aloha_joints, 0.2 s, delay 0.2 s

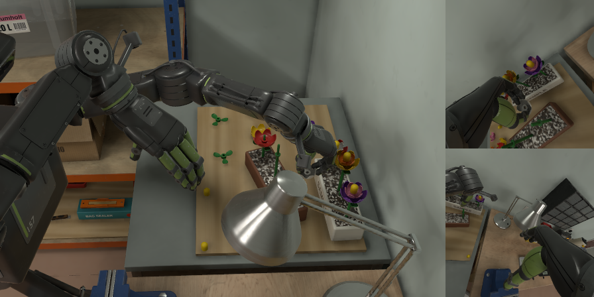R joints 147 20 -95 91 -74 100 -98, 401 -51 396, 0 1 -100, 97 -25 0, 96, tips 15 -12 123, 21 106 124, 4 106 125, -13 107 122, -28 104 102. L joints 98 17 -83 52 59 -90 47, 668 194 161, -14 15 -98, -94 -33 8, 22, tips 14 -26 124, 24 -65 125, 6 -62 125, -10 -41 61, -21 -40 55. Torso joints 376. Base. Camera 567 -610 998, -9 71 -70, 99 12 0
[1.716, 0.300, -1.444, 0.912, 1.024, -1.572, 0.827, 0.23, 0.014, -0.026, 0.124, 0.024, -0.065, 0.125, 0.006, -0.062, 0.125, -0.010, -0.041, 0.061, -0.021, -0.040, 0.055, 2.560, 0.351, -1.652, 1.585, -1.290, 1.747, -1.711, 1.00, 0.015, -0.012, 0.123, 0.021, 0.106, 0.124, 0.004, 0.106, 0.125, -0.013, 0.107, 0.122, -0.028, 0.104, 0.102, 0.376, 0.000, 0.000, 0.000]

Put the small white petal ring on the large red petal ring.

[1.756, 0.498, -1.394, 1.035, 1.161, -1.569, 0.457, 0.08, 0.015, -0.032, 0.123, 0.023, -0.063, 0.125, 0.006, -0.060, 0.125, -0.010, -0.041, 0.061, -0.021, -0.040, 0.055, 2.557, 0.353, -1.653, 1.596, -1.292, 1.743, -1.704, 1.00, 0.015, -0.012, 0.123, 0.021, 0.106, 0.124, 0.004, 0.106, 0.125, -0.013, 0.107, 0.122, -0.028, 0.104, 0.102, 0.379, 0.000, 0.000, 0.000]
